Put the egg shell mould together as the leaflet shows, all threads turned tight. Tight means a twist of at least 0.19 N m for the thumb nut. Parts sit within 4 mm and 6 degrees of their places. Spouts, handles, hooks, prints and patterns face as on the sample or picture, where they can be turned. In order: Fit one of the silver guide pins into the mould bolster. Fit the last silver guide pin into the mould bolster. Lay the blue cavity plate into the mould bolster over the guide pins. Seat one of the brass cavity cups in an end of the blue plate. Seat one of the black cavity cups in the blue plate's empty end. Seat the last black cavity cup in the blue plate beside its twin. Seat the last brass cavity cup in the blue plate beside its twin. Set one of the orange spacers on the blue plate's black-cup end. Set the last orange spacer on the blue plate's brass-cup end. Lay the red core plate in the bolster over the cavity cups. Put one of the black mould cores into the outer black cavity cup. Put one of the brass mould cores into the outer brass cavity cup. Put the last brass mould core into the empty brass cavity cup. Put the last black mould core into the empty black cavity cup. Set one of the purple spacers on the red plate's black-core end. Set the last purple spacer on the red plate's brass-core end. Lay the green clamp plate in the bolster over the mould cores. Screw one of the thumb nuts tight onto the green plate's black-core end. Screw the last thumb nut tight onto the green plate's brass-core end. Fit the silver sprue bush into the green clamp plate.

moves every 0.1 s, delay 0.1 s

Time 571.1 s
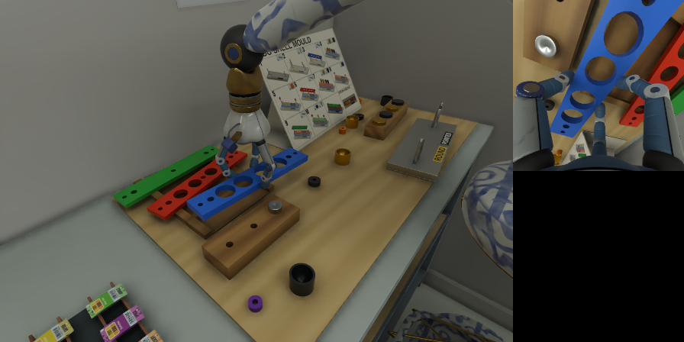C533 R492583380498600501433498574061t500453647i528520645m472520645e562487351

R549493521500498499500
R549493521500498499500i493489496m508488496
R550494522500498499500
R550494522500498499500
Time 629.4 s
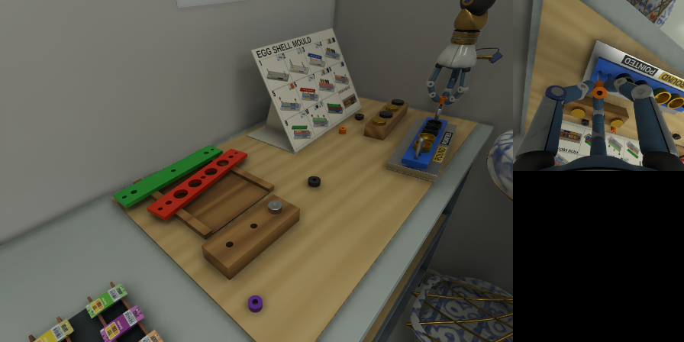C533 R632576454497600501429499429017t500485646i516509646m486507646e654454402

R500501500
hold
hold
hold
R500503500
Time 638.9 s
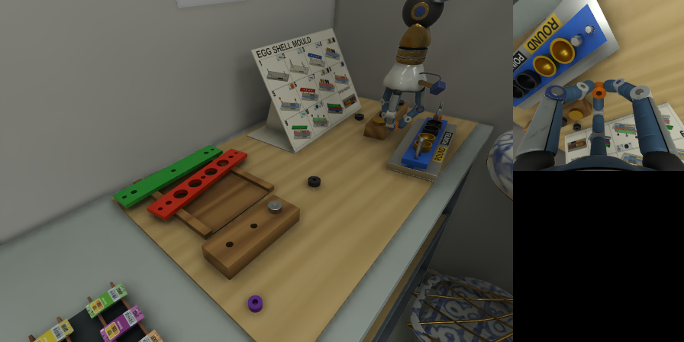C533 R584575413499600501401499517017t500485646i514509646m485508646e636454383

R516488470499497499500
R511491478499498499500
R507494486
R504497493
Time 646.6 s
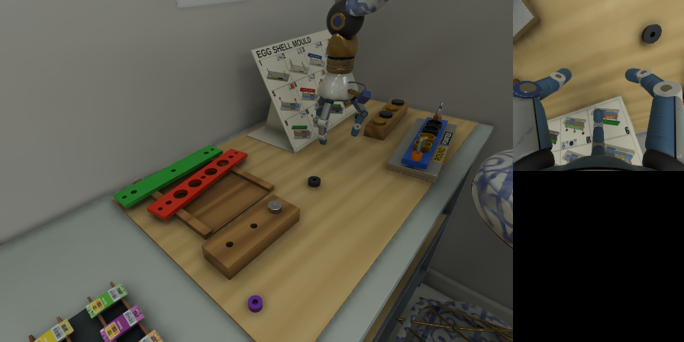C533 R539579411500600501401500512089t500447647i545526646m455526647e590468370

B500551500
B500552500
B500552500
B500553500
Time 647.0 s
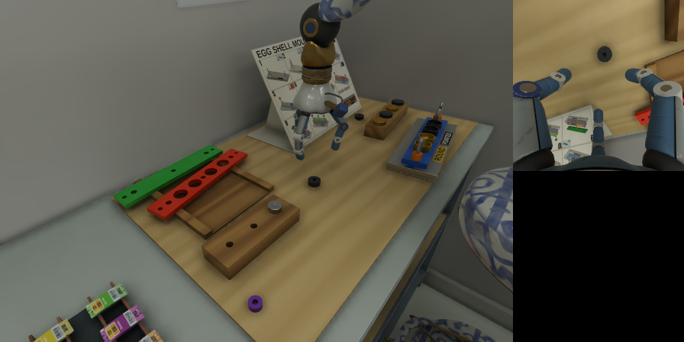C533 R524579397500600501401500512089t500447647i545526646m455526647e578468358

B501553500
B501551500
B500550500
B500548500
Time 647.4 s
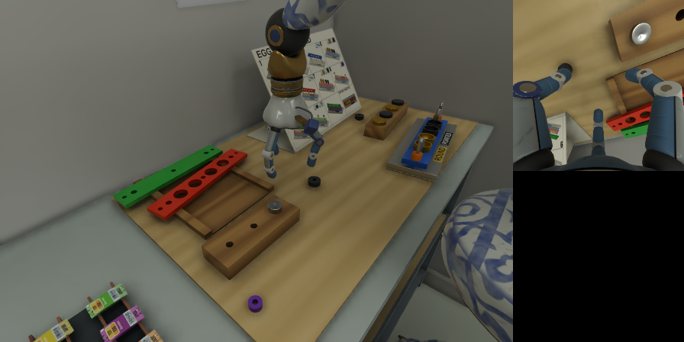C533 R506579379500600501401500512089t500447647i545526646m455526647e558468337

B500545500
B500542500
B500539500
B500536500
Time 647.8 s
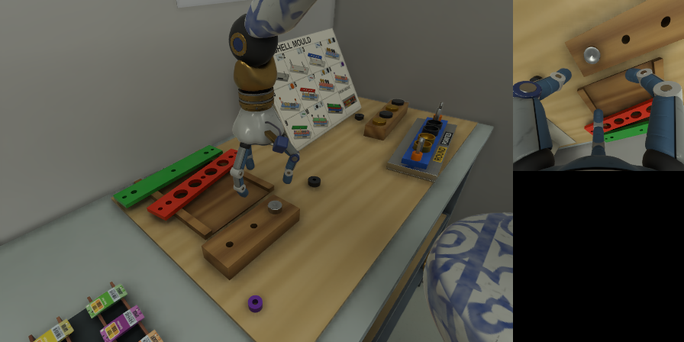C533 R493579365500600501401500512089t500447647i545526646m455526647e544468324

B500531501
B500527500
B500522500
B500518500
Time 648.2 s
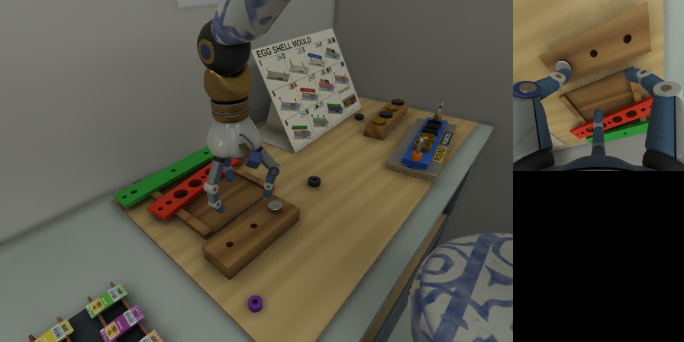C533 R484579356500600501401500512089t500447647i545526646m455526647e536468315

B500513500
B500508500
hold
hold
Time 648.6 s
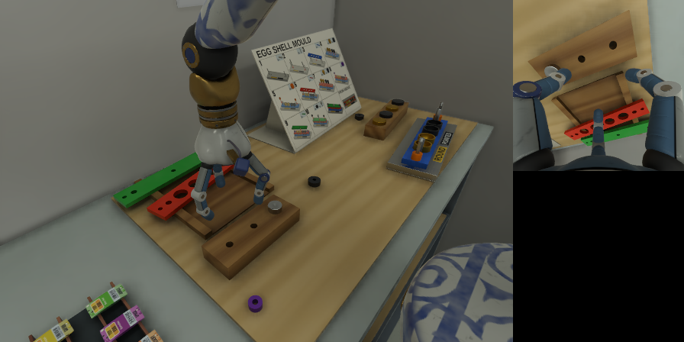C533 R481579353500600501401500512089t500447647i545526646m455526647e533468312

R500500501
R498500503500501500500
R495501507500503500500
R491502515500505500500
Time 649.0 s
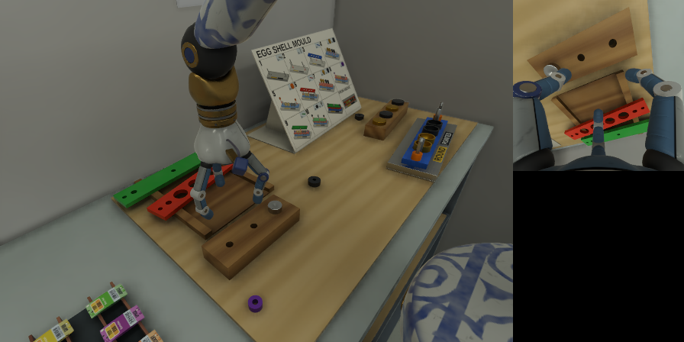C533 R480579355500600501401500514089t500447647i545526646m455526647e532470313

R487503522500507501500
R482505530500510501500
R478506535501512501500
R476507538501513501500
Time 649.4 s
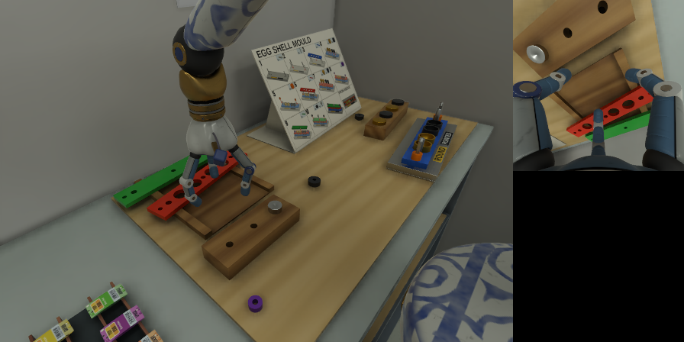C533 R474581365499600500403499526089t500447647i545526646m455526647e528475318

R476507539501513501500
R476506539501513501500
R476506538501513501500
R479506532501511501500
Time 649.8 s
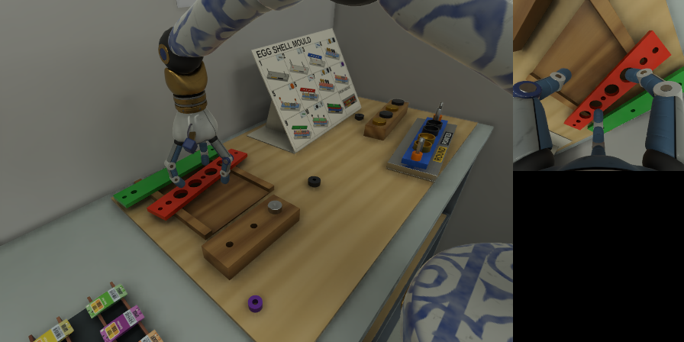C533 R462584384499600501412499547089t500447647i545526646m455526647e519498330

R484505526501509502500
R490502517501506502500
R494501510500503501500
hold
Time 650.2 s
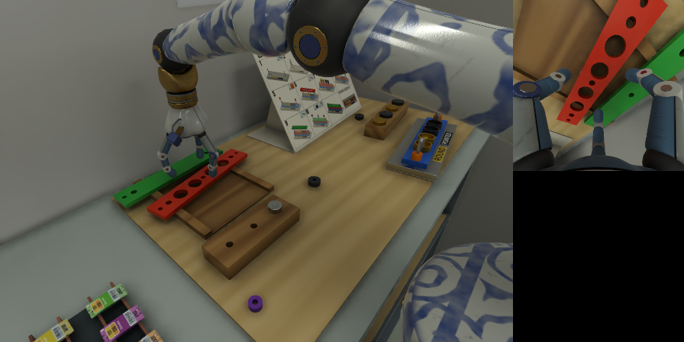C533 R457585393498600502417498556089t500447647i545526646m455526647e517513337

hold
hold
hold
hold
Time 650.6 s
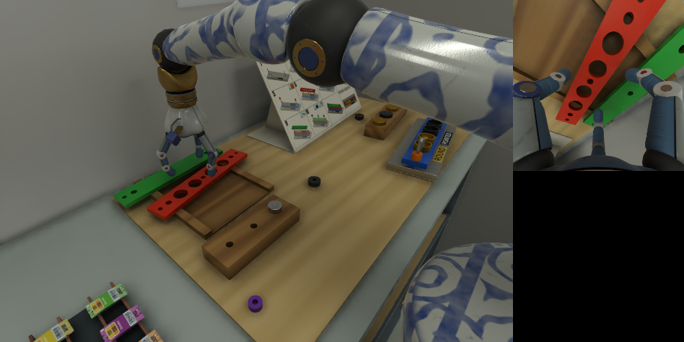C533 R457585393498600502417497556089t500447647i545526646m455526647e517513337

R499505500
R499511500
R499517501
R500521500
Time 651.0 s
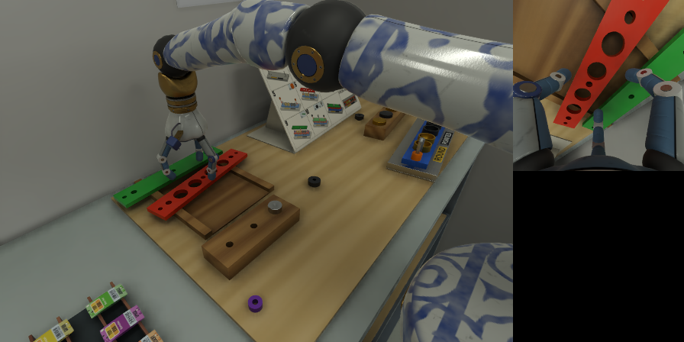C533 R457588393498600502417497556089t500447647i545526646m455526647e517515337

R500518500
R499511500
R500505500
R500501500
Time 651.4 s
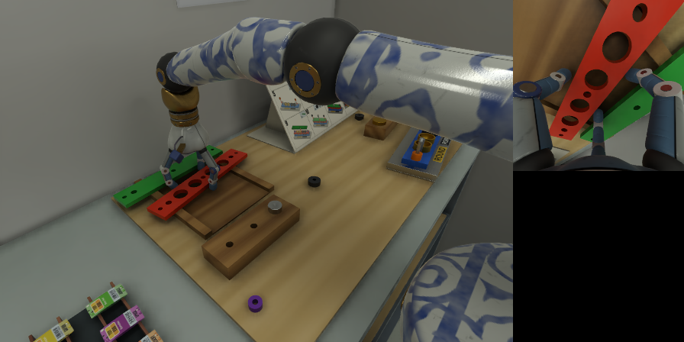C533 R457595393498600502417497556089t500447647i545526646m455526647e517519338

hold
hold
hold
Rt500506500i495497500m505498500
Rt500511500i490494500m510495500
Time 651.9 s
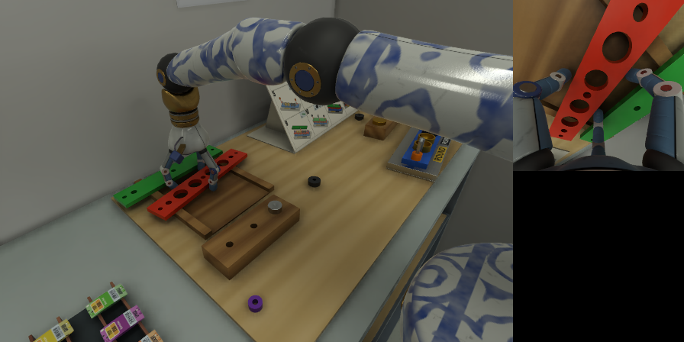C533 R456595393498600502417497556087t500448647i545526646m455526647e517519338

Rt500512500i489494500m510494500
Rt500499500i490495500m510494500
Rt500505499i496496499m504496499
Rt500511498i490492497m510493497
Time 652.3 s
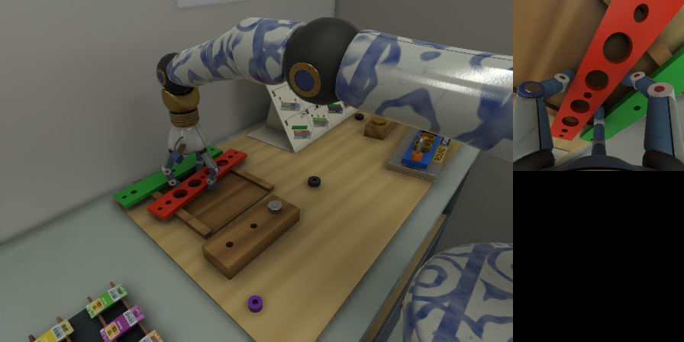C533 R456595393498600502417497556071t500452647i535522647m465522647e517519338

Rt500518497i487491496m514491496
Rm512491496
R500497500t500521496i488488496m511488496
R500492500i492488497m507487497
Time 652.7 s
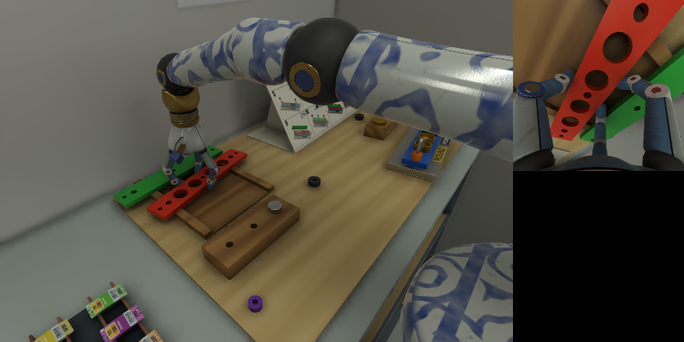C533 R456595393498600502417497556061t500454647i528521645m472521645e517519337

R504486496t500519496i493487497
R512481489i495486497m505487497
R521478479500501499500
R529480470i495485497m504486497
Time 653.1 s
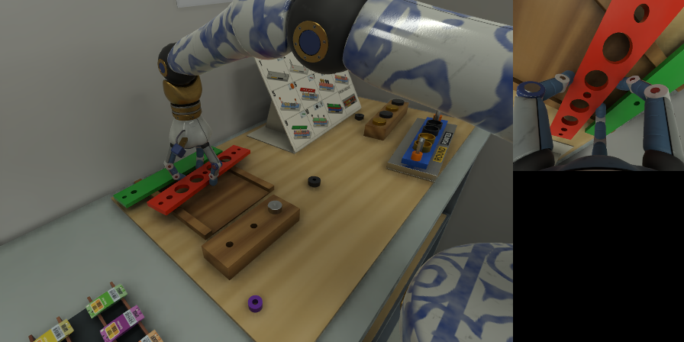C533 R461588388498600502417497556061t500454647i527521645m473521645e518502333

R535483465500501500500
R537485463i496485497
R537486463499501499500e518457472
R537487463499501498500i497485497m503486497e519463472
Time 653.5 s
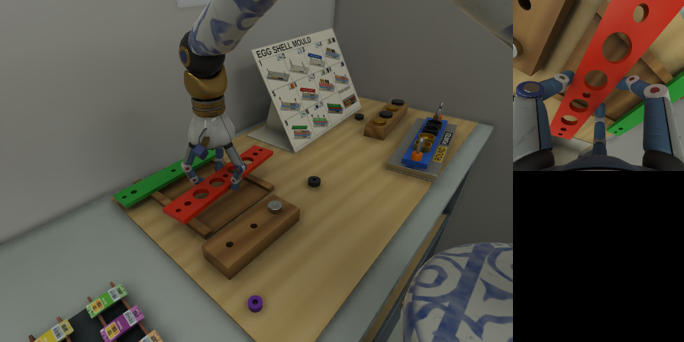C533 R477582372497600502418496557061t500453647i527520645m472520645e527478320

R537487463
R538486464500501499500i498486498m502486498
R537486464499502499500
R536487463
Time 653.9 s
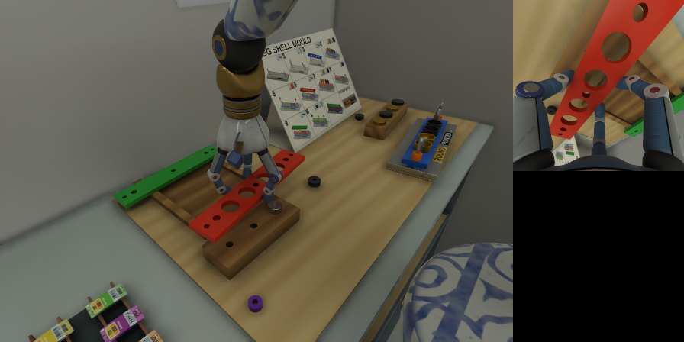C533 R491577358497600503419496558061t500452647i528520645m472519645e535466311

R536487464499501498500t500521496i499485498m501486498
R536487464
R533488467500501499500
R529490472
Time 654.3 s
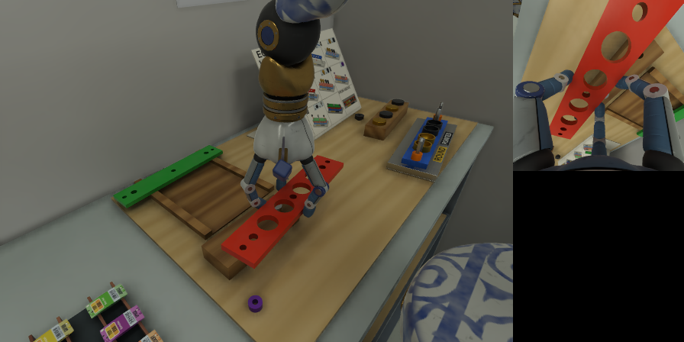C533 R508572339497600503420496559061t500452647i528519645m472519646e554453299

R521492480499501498500
R513494487
R507497493
hold
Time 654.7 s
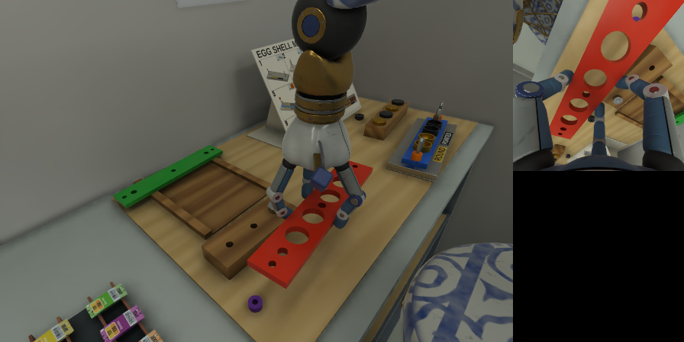C533 R515570333498600502420497560061t500452647i528519646m472519646e561450295

R501499500
hold
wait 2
B500499500
B500495500
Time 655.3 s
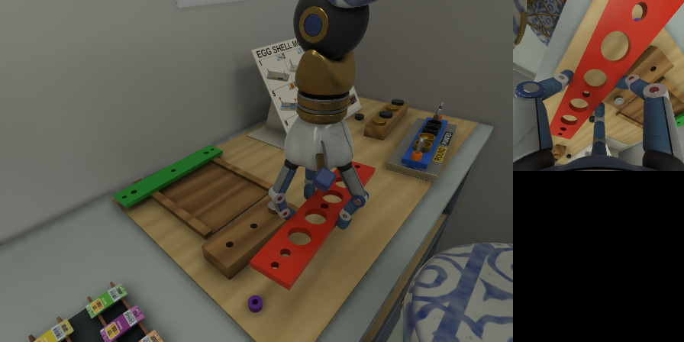C533 R515570333498600502420498560061t500452647i528519646m472519646e561450295

B500489500
B500482500
B500477500
B500471500
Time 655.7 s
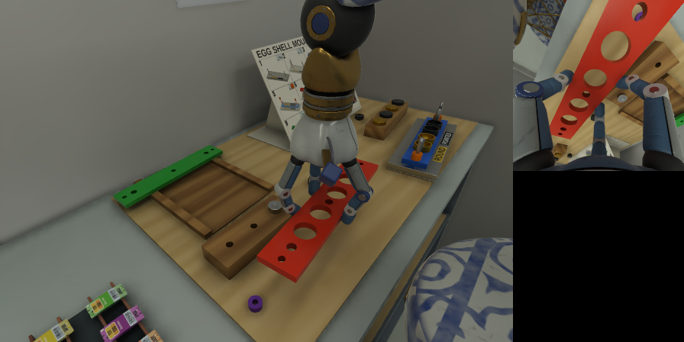C533 R519570337498600502420498560061t500452647i528519646m472519646e566450300

B500466500
B500461500
B500457500
B500453500
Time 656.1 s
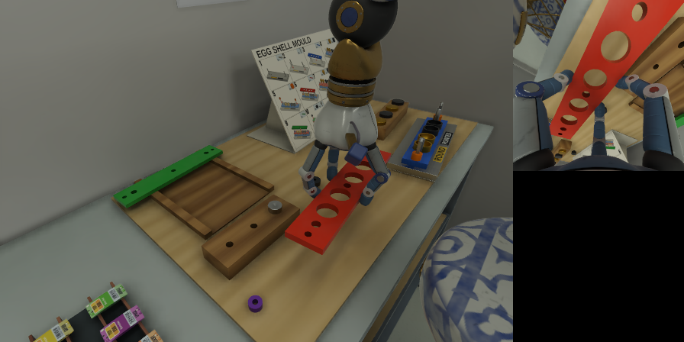C533 R530570348498600502420498560061t500452647i528519646m472519646e578450313

B500450500
B500447501
B500445501
B500442500
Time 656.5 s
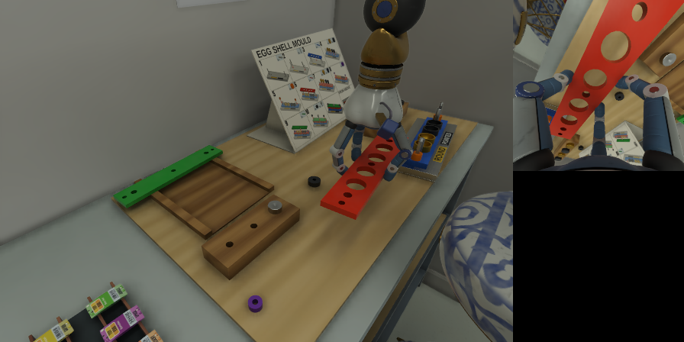C533 R546570364498600502420498560061t500452647i528519646m472519646e595450329

B500441500
B500440500
B500440500
B500442500
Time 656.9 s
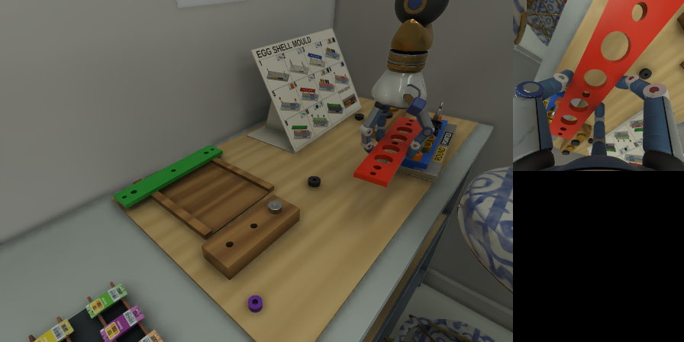C533 R562570381498600502420498560061t500452647i528519646m472519646e609450343

B500443500
B500445500
B500447501
B500450501
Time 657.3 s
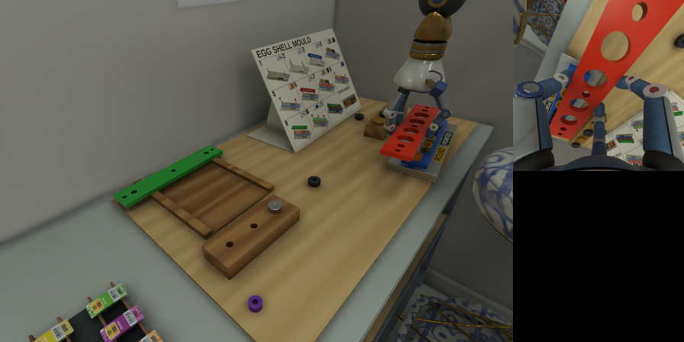C533 R582570401498600502420498560061t500452647i528519646m472519646e631450366

B500453500
B500458500
B500462500
B500467500
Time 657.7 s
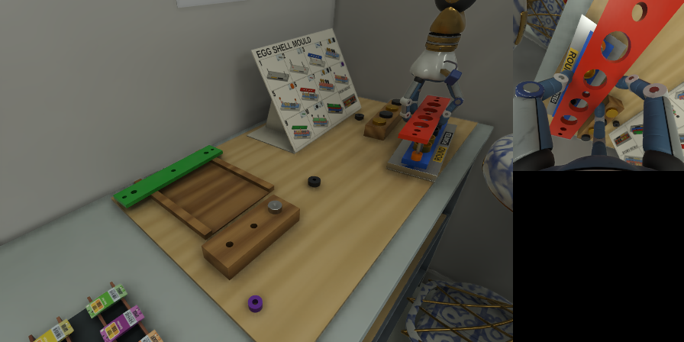C533 R595570414498600502420498560061t500452647i528519646m472519646e641450377

B500472500
B500478500
B500483500
B500489500
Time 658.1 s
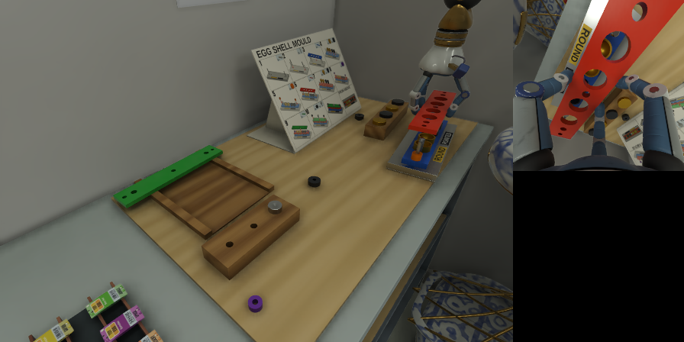C533 R604570424498600502420498560061t500452647i528519646m472519646e651450387

hold
hold
hold
hold
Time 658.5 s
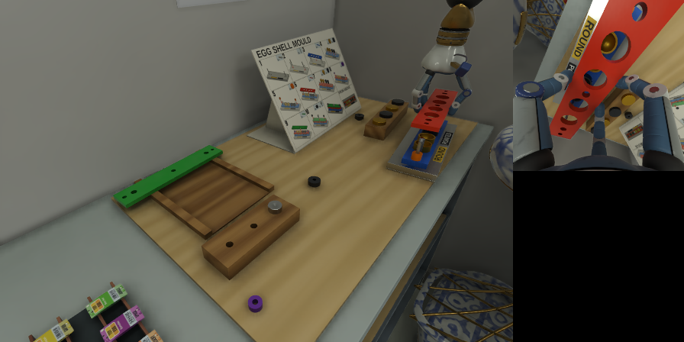C533 R605570425498600502420498560061t500452647i528519646m472519646e652450388

hold
hold
R501502501
R502506502
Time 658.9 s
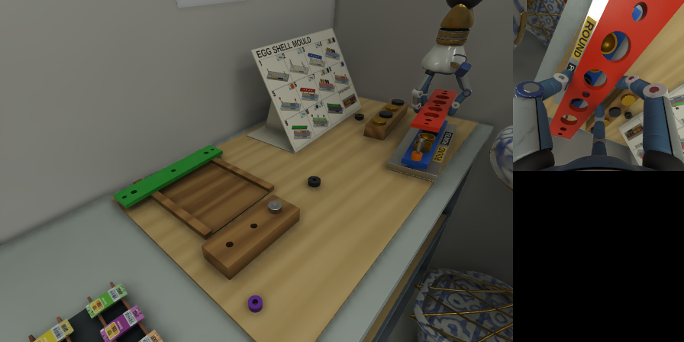C533 R605570425498600502420498560061t500452647i528519646m472519646e652451388

R503507502
R503506501
R501503501
hold
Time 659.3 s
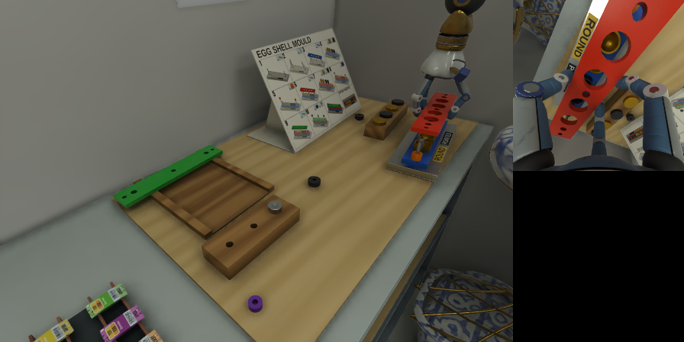C533 R606573426498600502420498560061t500452647i528519646m472519646e650451389

R500499500m500487498
hold
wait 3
R500502500501500500500
R499505500
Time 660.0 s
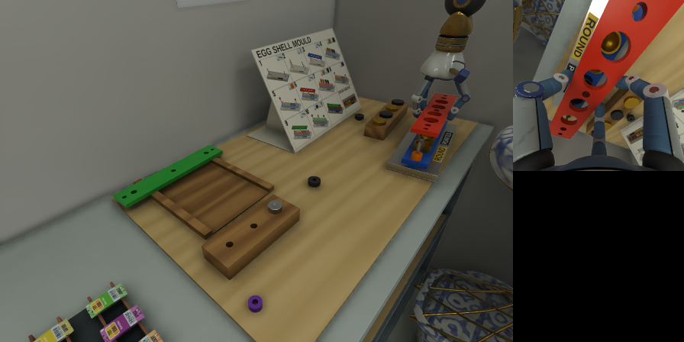C533 R606573426498600502420498560061t500452647i528519646m472519646e650451389

R499507500501500499500
R500507500
R500506500
R501505500
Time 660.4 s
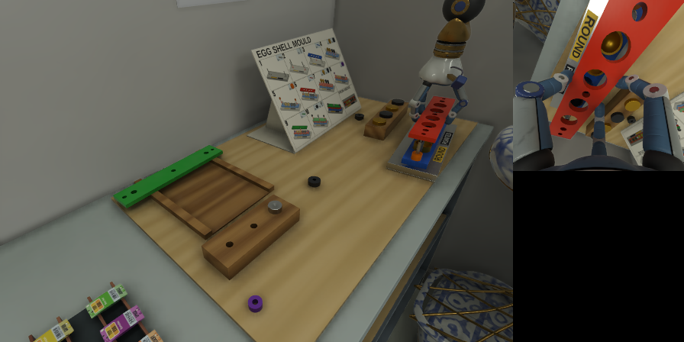C533 R606576426499600503420497560061t500452647i528519646m472519646e647452390

R501502500
R500500500
hold
hold
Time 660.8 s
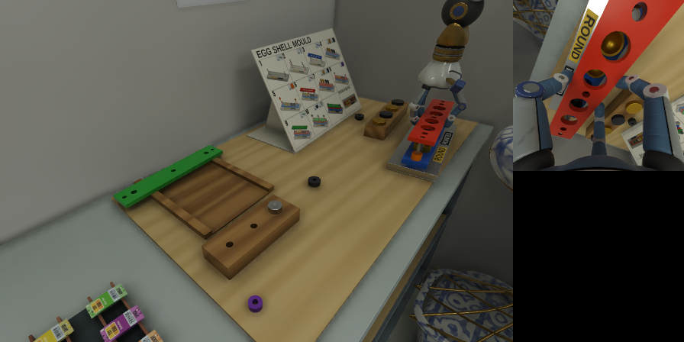C533 R606578426499600503420497560061t500452647i528519646m472519646e645453390

hold
R500503500
R500507500
R500513500
R500516500
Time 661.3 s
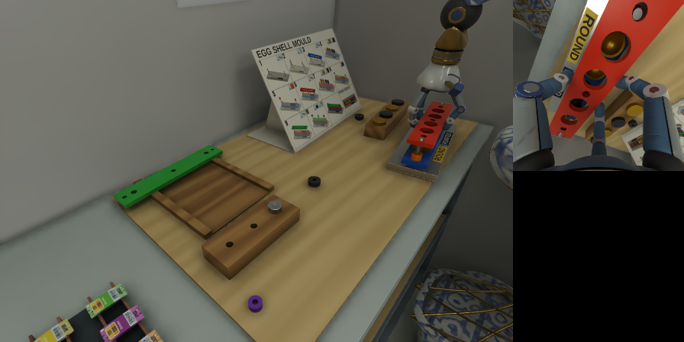C533 R606582426499600503420497560061t500452647i528519646m472519646e642454392

R500513500
R500508500
R501503500
hold
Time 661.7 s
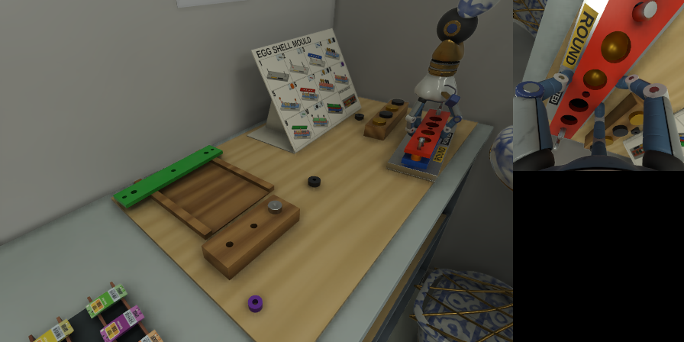C533 R606586426499600503420497560061t500452647i528519646m472519646e639456394

hold
R500500500t500517497i496494498m502494498
Rt500506500i500496500m500497500
Rt500499500i501500500m499500500
Rt500498500i502500500
Rt500498500i503500500m498500500
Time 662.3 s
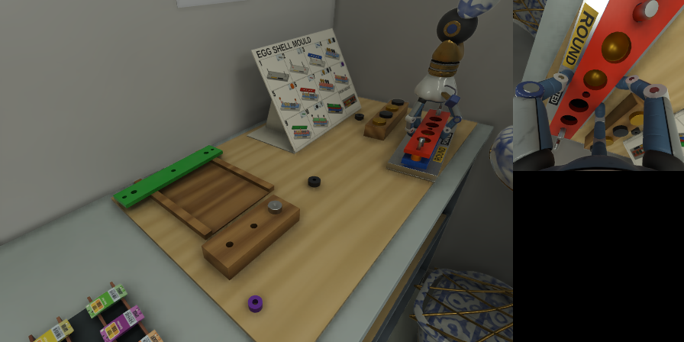C533 R606586426499600503420497560063t500450647i528520646m471520646e639456394

Rt500498500i503500500m497501500
Rt500495500i508503500m492503500
Rt500490499i519508500m480508500
Rt500493500i518507501m484507501
Rt500498500i511504501
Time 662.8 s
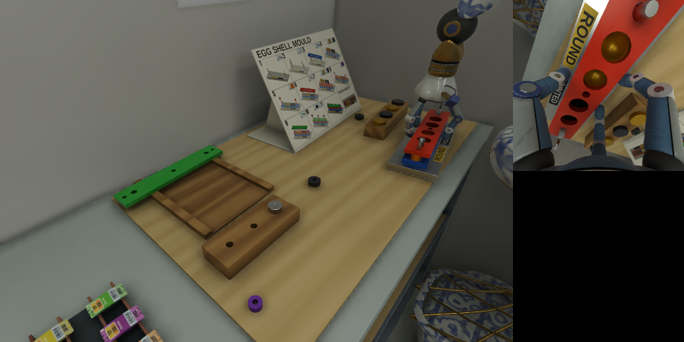C533 R606586426499600503420497560087t500442647i541525646m459525646e639456394

Rt500502500i503501500m497501500
Rt500504500
Rt500504500
hold
Rt500501500
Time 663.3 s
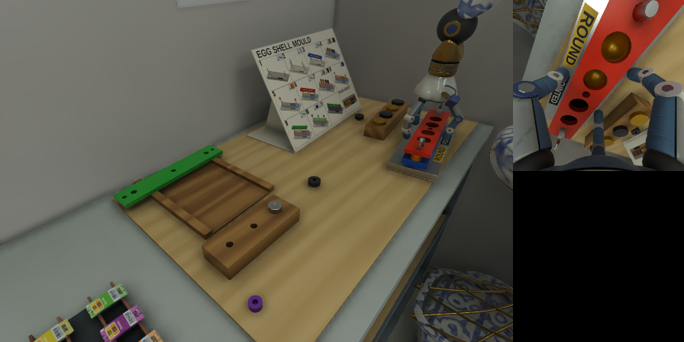C533 R606586426499600503420497560093t500445647i547527646m453527647e639456394

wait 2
R500495500t500504500i495497500m505497500
R500489502t500510500i490494500m510494500
R501483510t500511500i489494500m510494500
R503481520500499500500t500503500i490494500m510494500
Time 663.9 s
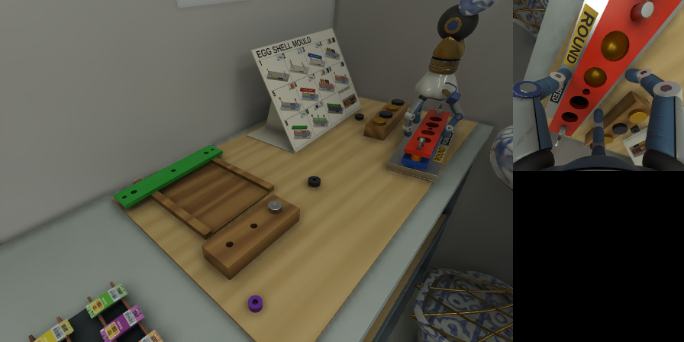C533 R606584427499600503420497560084t500449647i543525646m457525647e641455393

R505486535499498500500t500500499
R507493547t500505499i495497499m505497499
R507497552500499499500t500502500i499499500m502499500
R507499552500498499500t500507500i496498500m504498500
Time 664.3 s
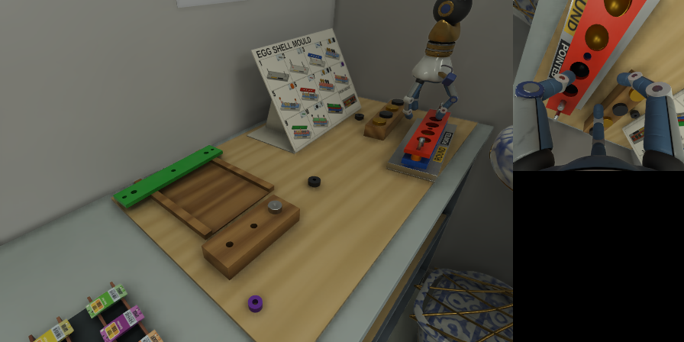C533 R608578441499600502419498558066t500455646i534519646m466519647e643455398

R508500552500498500500
R508500553500498500500
R507500552500498500500t500504500
R507500550500498500500t500504500
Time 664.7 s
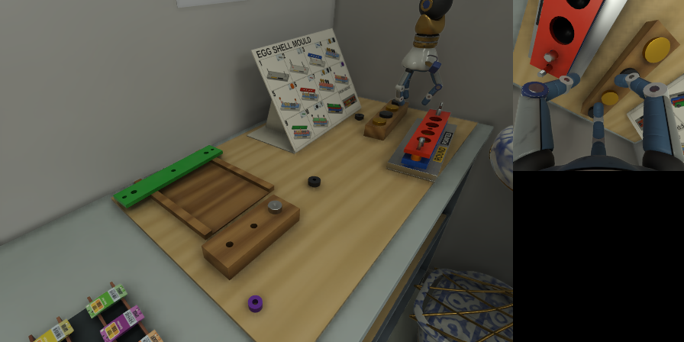C533 R612578465500600501417499556056t500461646i530518646m470518647e640461410

R506500544t500501500
R505500537500499500500t500504499i493495498m508495498
R503500524t500501500i500500501m500499500
R502500514t500504500i496498499m504497499
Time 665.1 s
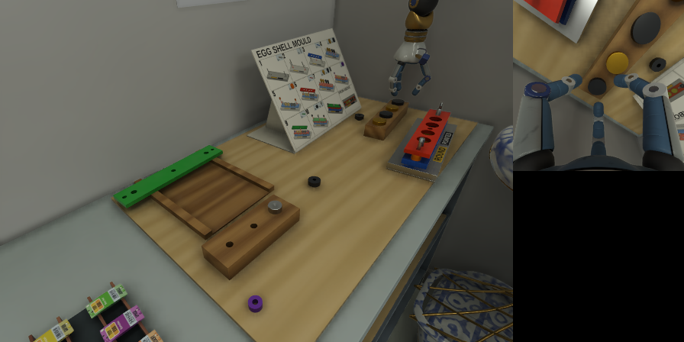C533 R615578486500600500416500554048t500465646i527515645m473515646e639469424

R501499507t500500501i503502501m496502501
hold
Rm497502501
hold
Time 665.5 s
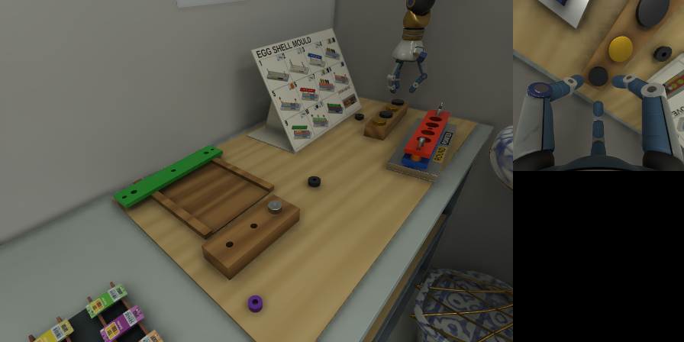C533 R616578488500600500416500554050t500466646i528516646m472516646e639470425

hold
R500503500
R501507500
R501513500e495505503
